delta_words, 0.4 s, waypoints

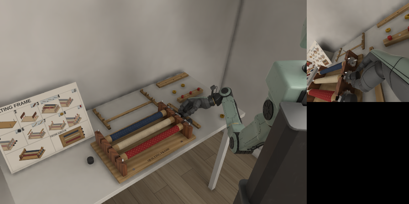R 203 985 1115, -68 29 -67, -59 34 74, 13, tips 20 33 148, 21 77 150, 8 54 76, -14 52 67. Base. Camera 1871, 2 63 78, 100 -4 0

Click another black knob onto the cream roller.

R left 12 near 8 tipaway 0 close 13t505539484i507462482m500500500r500499501 B500500500
